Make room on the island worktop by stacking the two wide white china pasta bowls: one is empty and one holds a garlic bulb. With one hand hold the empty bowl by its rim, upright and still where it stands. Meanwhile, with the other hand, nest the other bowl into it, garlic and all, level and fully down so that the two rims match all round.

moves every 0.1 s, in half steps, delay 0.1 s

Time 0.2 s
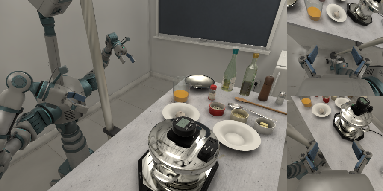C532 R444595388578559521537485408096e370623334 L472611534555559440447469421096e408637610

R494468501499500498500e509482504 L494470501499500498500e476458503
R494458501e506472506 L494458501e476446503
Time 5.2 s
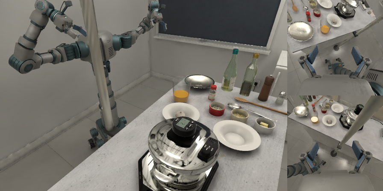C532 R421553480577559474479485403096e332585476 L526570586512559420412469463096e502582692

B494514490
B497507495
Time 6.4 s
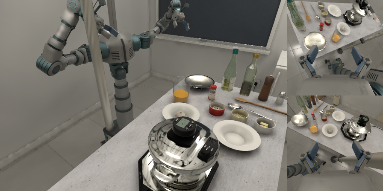C532 R466554470577559477483485403096e375584467 L568570579515559420414468461096e539583686

B533523508
B524517506
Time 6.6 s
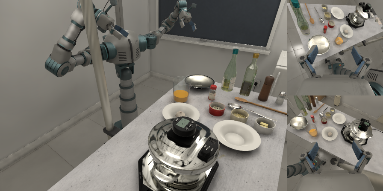C532 R478554466577559478484485402096e387585462 L578570577516559421414468460096e548582684

B513509504
hold
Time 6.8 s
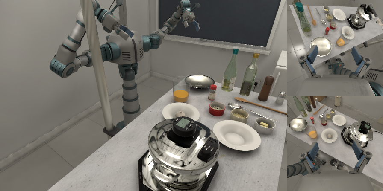C532 R484554464578559479485485402096e394585459 L583570576516559421414469459096e554582682

hold
hold
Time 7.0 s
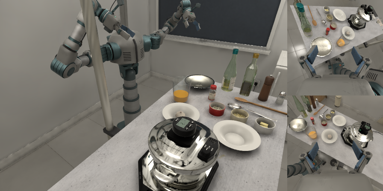C532 R484554464578559479485485402096e395585459 L583570576517559421414469459096e555582682

hold
hold
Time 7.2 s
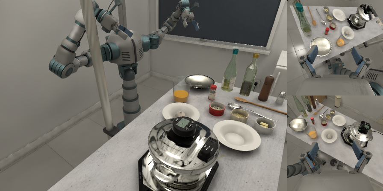C532 R482554464578558479485485402096e395585459 L581569576517559421414469459096e555582682

hold
hold
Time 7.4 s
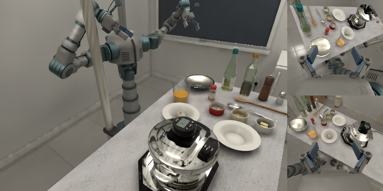C532 R483554464578559479485485402096e395585459 L582569575517559421414469459096e555582682

hold
hold
